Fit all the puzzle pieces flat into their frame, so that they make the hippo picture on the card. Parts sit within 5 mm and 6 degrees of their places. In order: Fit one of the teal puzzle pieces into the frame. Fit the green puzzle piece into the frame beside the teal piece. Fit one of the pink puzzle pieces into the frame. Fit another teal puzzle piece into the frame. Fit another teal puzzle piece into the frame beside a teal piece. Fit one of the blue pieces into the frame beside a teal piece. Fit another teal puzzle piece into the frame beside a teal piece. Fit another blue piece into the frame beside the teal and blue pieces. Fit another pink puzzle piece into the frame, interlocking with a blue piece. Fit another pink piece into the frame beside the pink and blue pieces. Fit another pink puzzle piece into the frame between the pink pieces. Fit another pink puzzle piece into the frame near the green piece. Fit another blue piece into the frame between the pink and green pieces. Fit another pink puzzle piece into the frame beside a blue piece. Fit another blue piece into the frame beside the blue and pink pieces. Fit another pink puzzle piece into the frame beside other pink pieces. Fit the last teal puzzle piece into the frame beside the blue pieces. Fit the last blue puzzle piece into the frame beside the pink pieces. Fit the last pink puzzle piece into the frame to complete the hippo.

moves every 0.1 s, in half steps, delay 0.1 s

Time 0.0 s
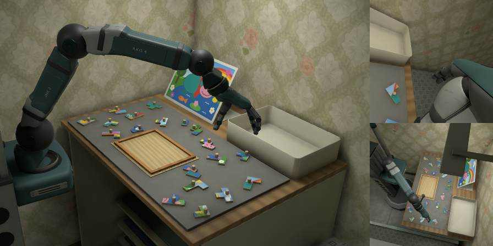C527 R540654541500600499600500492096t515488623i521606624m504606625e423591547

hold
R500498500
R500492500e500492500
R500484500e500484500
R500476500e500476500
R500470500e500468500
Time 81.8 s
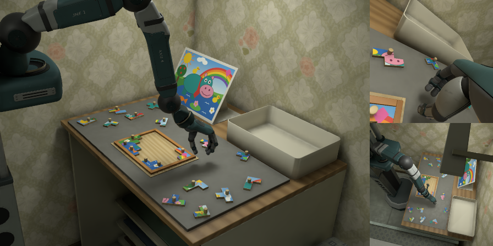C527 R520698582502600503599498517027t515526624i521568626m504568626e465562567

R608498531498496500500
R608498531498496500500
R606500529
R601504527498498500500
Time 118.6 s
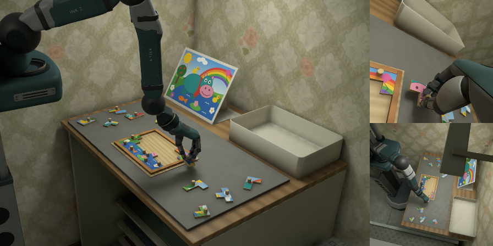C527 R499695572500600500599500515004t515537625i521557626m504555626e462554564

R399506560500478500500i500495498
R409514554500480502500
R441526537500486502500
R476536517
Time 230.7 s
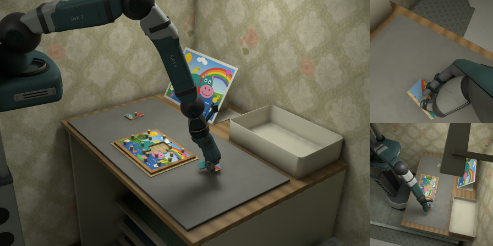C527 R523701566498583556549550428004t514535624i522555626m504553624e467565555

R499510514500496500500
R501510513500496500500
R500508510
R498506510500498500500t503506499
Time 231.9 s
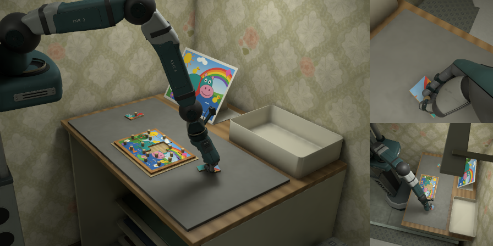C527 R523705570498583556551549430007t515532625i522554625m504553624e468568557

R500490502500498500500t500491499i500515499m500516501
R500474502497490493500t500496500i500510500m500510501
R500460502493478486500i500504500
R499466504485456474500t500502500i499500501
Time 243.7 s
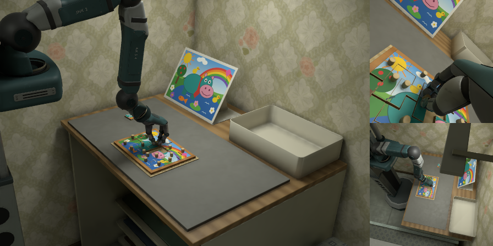C527 R477704607502600502588497548003t515536624i521557626m504552626e456564591

hold
hold
R500502500500500498500t501504499i500496499
R500502500501500496500t500501500i500499500m500499500
Rt500499500i500501500m500501500
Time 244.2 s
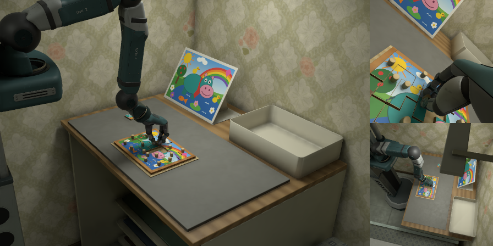C527 R477704607503600502587497548003t515536624i521557626m504552626e456564591

R500500500t500497500i500504500m500504500
R500498500500500500500t500495500i500505500m500506500
R500492502t500488499i500512499m500516499
R494476511500496500500t500492500i500509500m500513500
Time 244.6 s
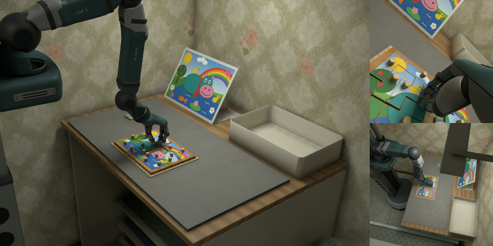C527 R477704607504600502587495549009t515533625i521560626m504555626e456565591

R488466528500492500500t500495500i500505500m500509500
R477476561500484502500
R465488589500476502500
R458496603498472502500
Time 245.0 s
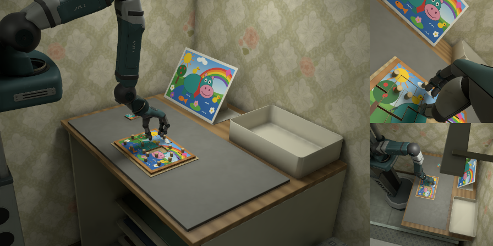C527 R474699614503600503584496554027t515525624i521568626m504568625e452559595

R457500607498472502500
R454500609500474502500
R452500609500474502500
R452500609500476502500
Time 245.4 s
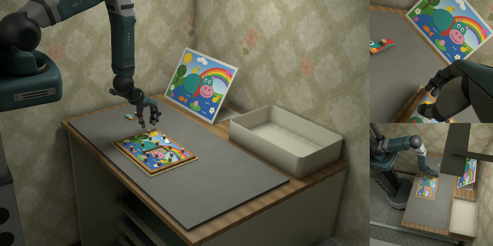C527 R465698637502600502571498571027t515525624i521567626m504568625e442559608

R455498607500478502500
R455498605500478502500
R457502599498480502500
R465510576500486502500
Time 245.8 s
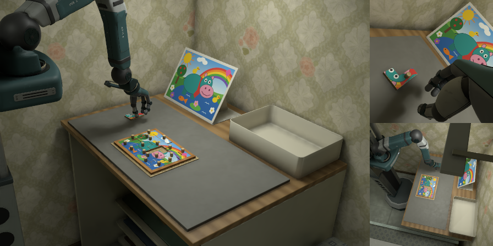C527 R456698660500600500557499582027t515525624i521567626m504568625e431560617

R475516552500490500500
R486512526
R494504507
hold
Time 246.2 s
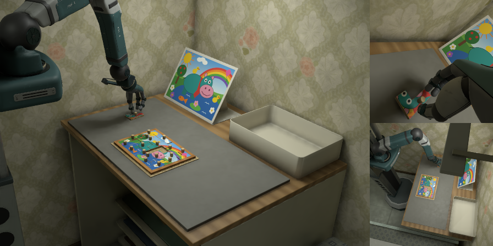C527 R450701671500600499550501587027t515525624i521567626m504568625e426564622

hold
R502504500t500506500i500493500m500495500
R504510501
R504516501t500506500i500493500m500495500
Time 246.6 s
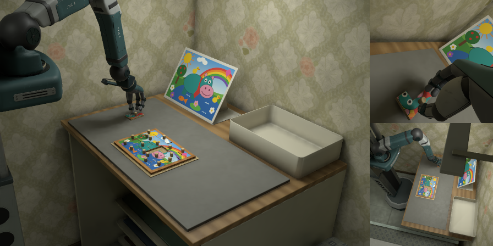C527 R451702672500600500550500586019t515529625i521563626m504564625e426565622

R502518500t500505500i500493500m500495500
R500516500t500505500i500493500m500495500
R500510500t500505500i500493499m500495500
Rt500505500i500493499m500494500
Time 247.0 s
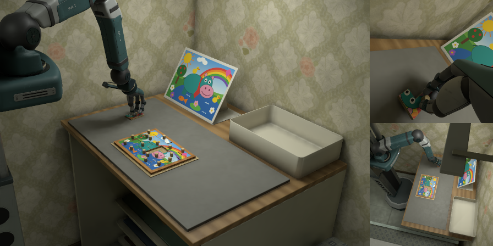C527 R451705672500600500550500586009t515534625i522556626m504560626e427568623

Rt500500499i500498499m500494500
Rm500497500
Rt501505498i499498499m501499499
R500496500t501508499i499497499
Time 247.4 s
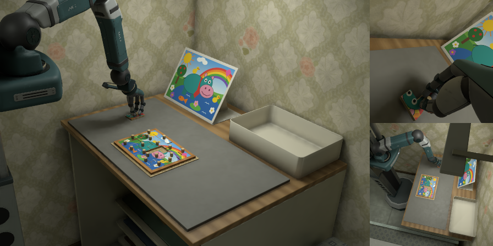C527 R451705672500600500550500586006t515534624i522553625m504555626e427568623

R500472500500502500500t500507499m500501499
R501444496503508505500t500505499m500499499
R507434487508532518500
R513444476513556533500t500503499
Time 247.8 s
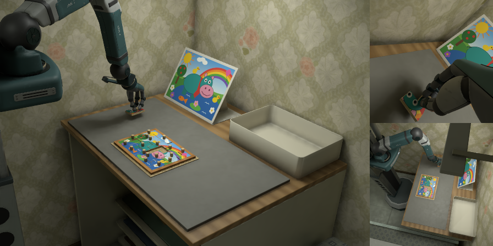C527 R451697671497600502555500583003t515537624i521552625m504557626e426563621

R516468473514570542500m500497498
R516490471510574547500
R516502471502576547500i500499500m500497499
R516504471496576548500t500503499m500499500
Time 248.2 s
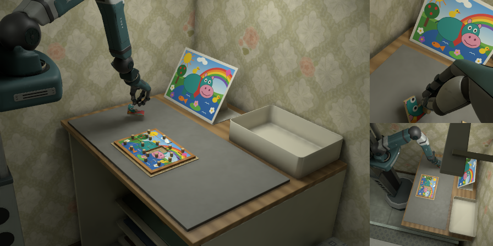C527 R453692665467592522590523538000t515538624i521551625m504555624e429554616

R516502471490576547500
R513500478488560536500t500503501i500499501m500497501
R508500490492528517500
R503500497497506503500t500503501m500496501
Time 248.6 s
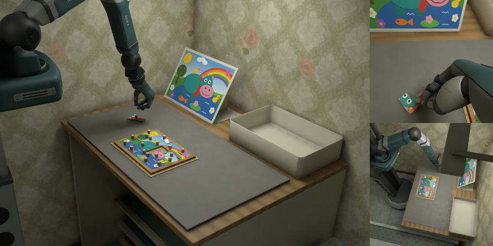C527 R455691662456584532588547498000t515539624i521551626m504554625e431554614

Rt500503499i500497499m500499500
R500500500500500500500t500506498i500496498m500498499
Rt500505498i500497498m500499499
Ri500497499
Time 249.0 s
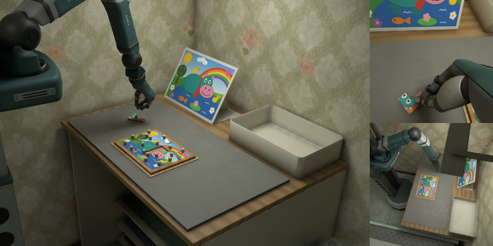C527 R455692662456584532588547497000t515541625i521551625m504551625e431554614

R500502500501494496500i500498499m500501500
R498504502507478487500t501497500i500504501m500506501
R495510505509460475500t500489500i500512501m500513501
R492514509509444465500t500485500i500511499m500513500
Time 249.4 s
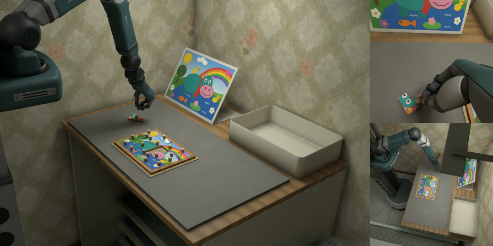C527 R455692662458586530591541509000t515540624i521553626m504554625e431554614

R489516512507434457500i500513499m500512500
R485512511502430453500
R485506511495430454500
R485506511489432457500m500501500
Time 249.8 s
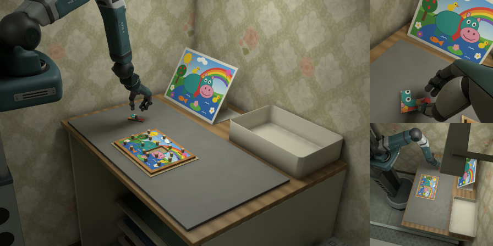C527 R453695664477596515583511555025t515527624i521567625m504567625e430558617

R487514512486440462500
R490524510487454473500
R492526507491472484500
R495516503497488493500
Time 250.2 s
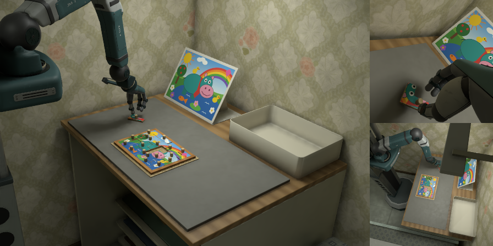C527 R452700665498600501555500583027t515526624i521568625m504568625e428561620

hold
R500500500500500500500
hold
R500502500t500505500i500496500m500495500
R500506500
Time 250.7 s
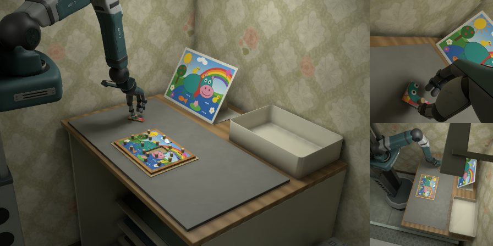C527 R452701665500600500553500585027t515526624i521568625m504568625e428563620

R502512500i500496500m500495500
R502518500t500504500i500496500m500494500
R500518500t500503500i500496500m500495500
R500512498t500504500i500496500m500494500
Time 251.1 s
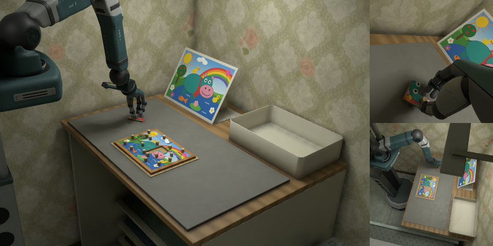C527 R452703666500600500553500585016t515531624i521563625m504562626e428565621

R500508498t500504500i500496500m500494500
Rt500504500i500496500m500494500
Rt500504500i500495500m500494500
Rt500499500i500499500m500498500
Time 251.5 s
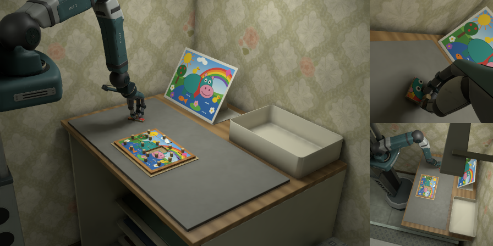C527 R452706665500600500553500585006t515535624i521559625m504555626e429567621

Rt500504499i499498499m500499499
R500490500
R500466500t501507498i499497499m500499499
R510444492503510505500i500496499
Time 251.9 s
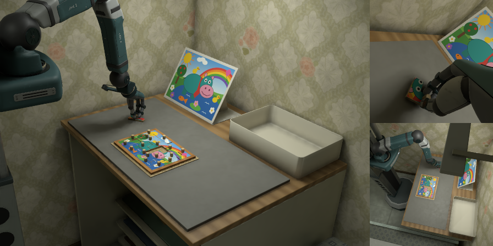C527 R452705665500600500553500585004t515536624i521558625m504553625e429566621

R534436476509534516500t500505499
R555444461513554525500t500504499
R568470451514566532500
R575494446513572533500
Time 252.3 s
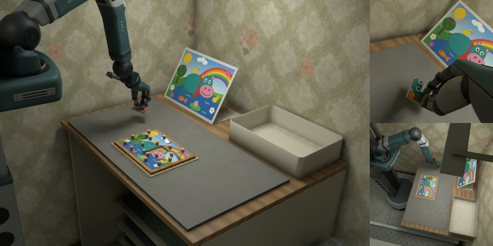C527 R458692661490599507571502570003t515537624i521558626m504553625e431555615

R577502447513574535500
R575502444509574537500
R575502444504574538500
R573502444502574539500
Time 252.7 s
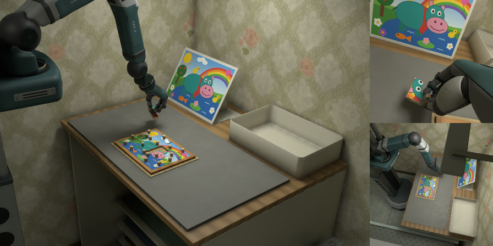C527 R473691651473592527595521523003t515537624i521558626m504553625e440554607

R573502446498574538500
R571502445494574540500
R568502447492572539500
R566510451488570538500
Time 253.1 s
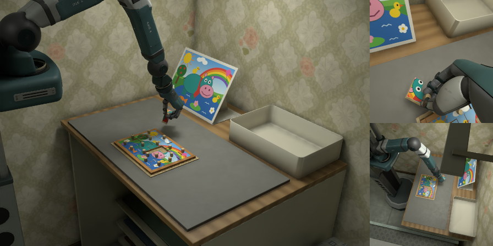C527 R488691640467583544582549470003t515537624i521558626m504553625e448556599

R561530456484564536500
R546546465486550528500
R524546483493526515500
R504538499
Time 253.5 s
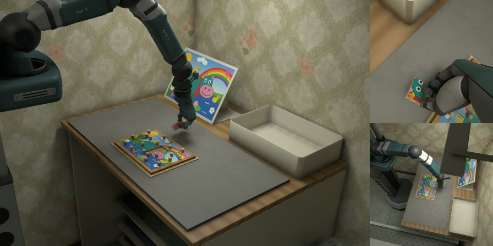C527 R501698631469580551542560432003t515537624i521558626m504553625e456570594

R494522507
R491514512500496498500
R493510513
R491510512500496500500
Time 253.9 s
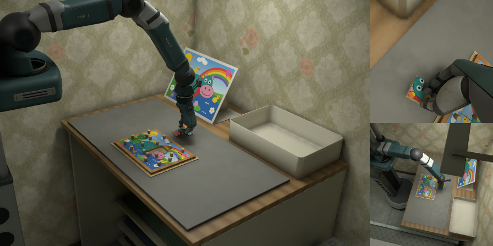C527 R500703632468580551542560432004t515536624i521557625m504552625e456573595

R492510510
R494508509
hold
hold
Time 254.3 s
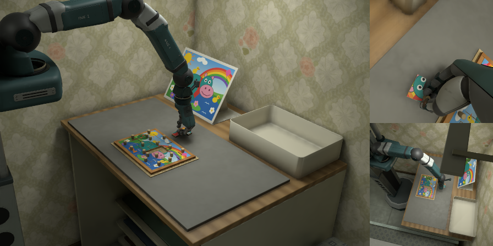C527 R499705634468580551543560433005t515535625i521557625m504552625e456575597

R500500500
hold
Rt500504499i500499500
R500502500502500498500t500501500i500499500m500499500
R498502500503500497500t500498500i500502500m500502500
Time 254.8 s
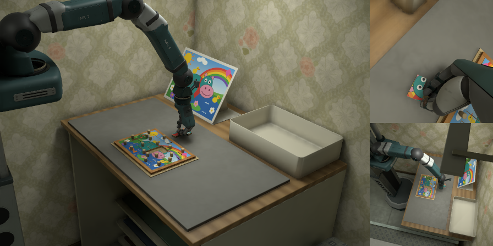C527 R499705635468580551543560433003t515536624i521556625m504552625e456575597

Rt500496500i500504500m500504500
R500500500t500492500i500509500m500513500
R500496500t500488500i500513500m500516500
R500486500500496498500t500493500i500513500m500511500
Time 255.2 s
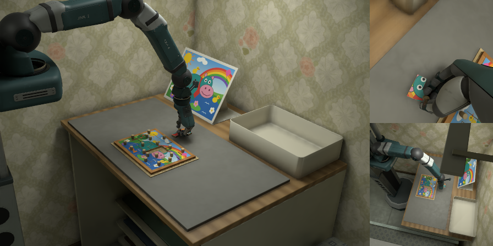C527 R499705635469580551544560433011t515532625i521559625m504557625e456574597

R500470500503490495500i500511500m500508500
R500462500507480485500i500501500m500502500
R498470500512458472500t500501500i500497501m500500501
R498484502513442460500m500499501
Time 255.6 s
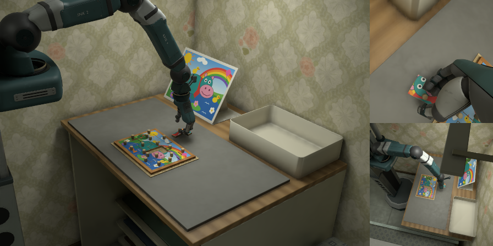C527 R499699635469580551553559439031t515525625i521572625m504569625e455568596

R497494503510436455500i500497500
R495496505504434454500
R493498505497434454500
R494498507491432455500
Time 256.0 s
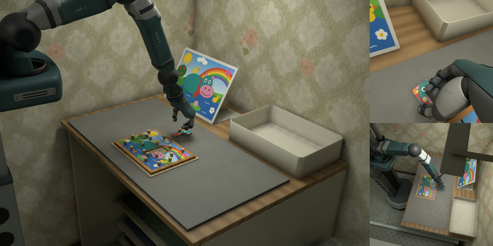C527 R498697635473586543589539478027t515526625i521568625m504568626e453562595

R494498509484432458500
R492500509478434461500
R492502509474436466500
R492508509473442472500
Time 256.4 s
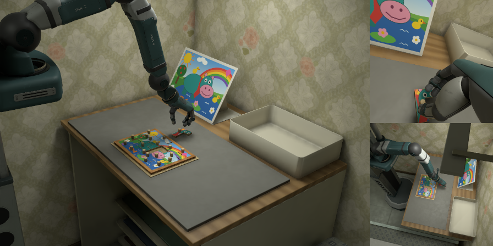C527 R498697635486597521597508525027t515526625i521567625m504568626e452562596

R494518507478456479500
R497522505486472487500
R498512502493488494500
hold
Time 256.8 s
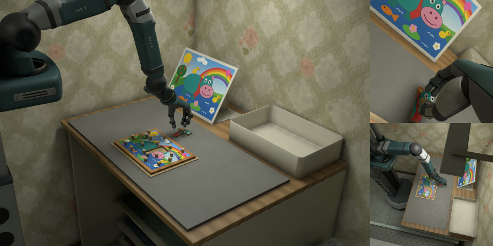C527 R497701636499600502583500555027t515526625i521567625m504568626e452565599

hold
hold
R504506501498498500500t500506500i500496500m500494500
R508512502497494497500
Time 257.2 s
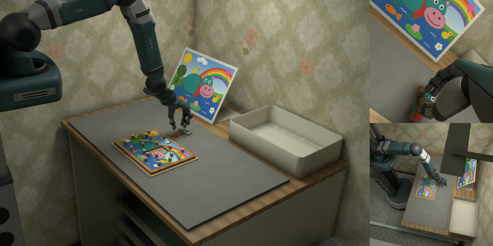C527 R497701636499600501583500556027t515526625i521567625m504568626e452565599

R506516499497494497500i500496500m500494499
R502518498t500505500i500495500m500494499
R500514500t500505500m500494500
R500510500t500505500i500495500
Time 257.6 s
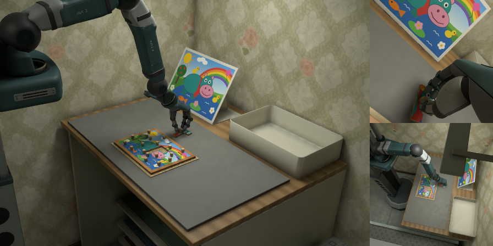C527 R498704636501600499581500559015t515532625i521563625m504561625e453568599

Rt500505500i500495500m500495500
Rt500505500i500495500m500494500
R500500500t500501500i500500499m500494500
Rt501505498i500497499m500500499
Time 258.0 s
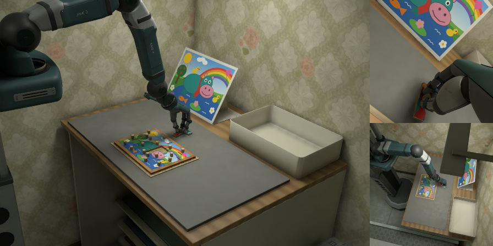C527 R498705636501600499581500559005t515536625i521558626m504554626e453570599

R500496500
R498476498t501507498i499494499m501500499
R494456491500502500500t500505499
R479452465500504500500
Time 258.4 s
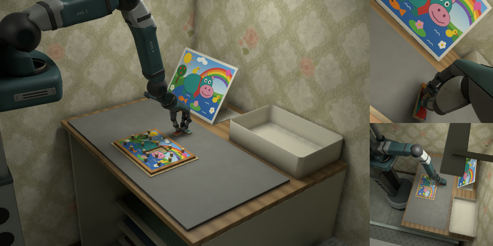C527 R498703636501600499581500559004t515538624i522559626m504554625e452567599

R462458437500508502500
R452476418502512502500
R445492411502514500500
R444500408502514502500t501507498
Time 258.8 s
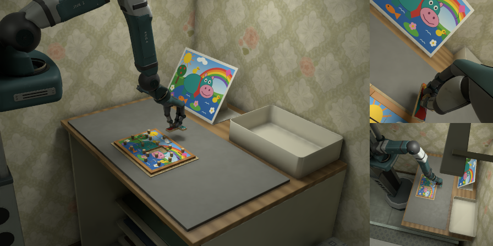C527 R489695621500600500585499553003t515537625i521558626m505553625e452555592

R446504407500514502500
R449510412500514502500
R457516425500514502500
R475526454500508500500
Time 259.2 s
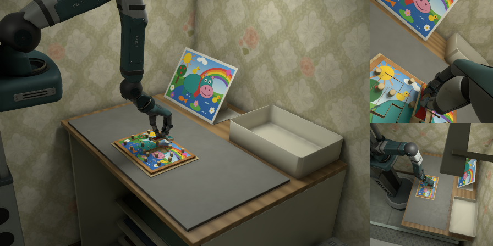C527 R478695604500600501589500545003t515537625i521558626m505553625e455555587

R492532482
R501522496
hold
R500500500
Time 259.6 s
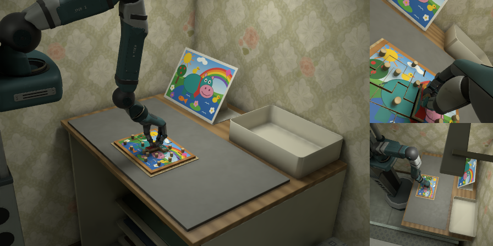C527 R475701598500600501591500542003t515537625i521558626m505553625e458560586

hold
hold
hold
hold
R498502498502500492500
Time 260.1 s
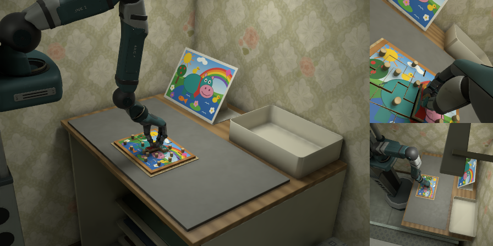C527 R475701598500600501591500542003t515537625i521558626m505553625e458560586

R498506498505498487500
R498506500502498490500
R498504500
R498504500
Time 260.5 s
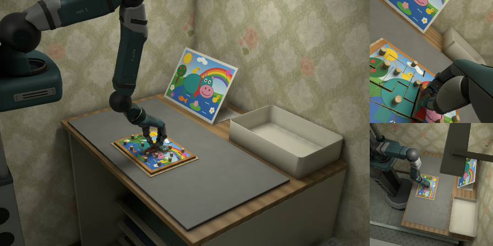C527 R475702598506600503590493543003t515537625i521558626m505553625e459563586

R500504500
R502506500
R500506500
R500508500
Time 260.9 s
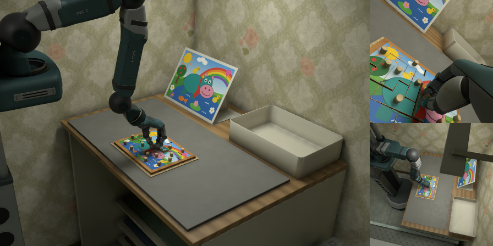C527 R475703598506600503590493543003t515537625i521558626m505553625e459565586

R500508502t502506498
R500506500
R500504500
hold
